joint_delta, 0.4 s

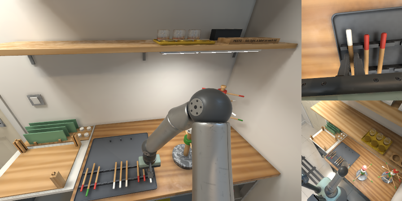R joints 18 31 36 132 -48 25 57, 420 83 23, 8 0 -100, 0 100 0, 9. Torso joints 548. Base. Head -9 30. Camera 22 136 724, 85 -13 -51, -15 -99 0

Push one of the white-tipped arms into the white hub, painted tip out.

R546474551494551535445491 B500500500
